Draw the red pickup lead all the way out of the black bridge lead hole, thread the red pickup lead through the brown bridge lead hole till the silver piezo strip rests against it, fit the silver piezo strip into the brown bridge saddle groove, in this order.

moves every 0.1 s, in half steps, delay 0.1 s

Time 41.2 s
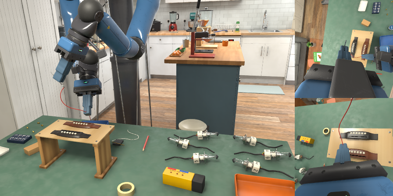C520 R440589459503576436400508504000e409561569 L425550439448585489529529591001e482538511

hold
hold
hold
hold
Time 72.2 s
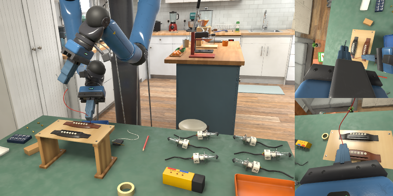C520 R440594459496560420400500506000e407563577 L426553444446582481527539588001e485545520

R499508509475506502500 L500510511
R499508504477504502500 L501510508
R501506502486502503500 L499506504
hold
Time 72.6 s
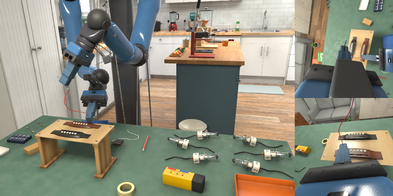C520 R440595461491544411400500510000e405564582 L426555447446582481527539588001e485547522

hold
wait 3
L501498502
hold
hold
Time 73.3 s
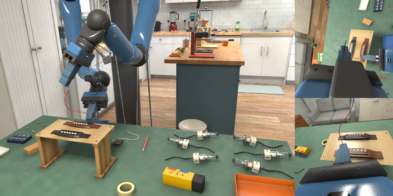C520 R440596461491543410401500510000e405564583 L426555447446582481527539588001e485547522

hold
R500498500500500500513
hold
hold
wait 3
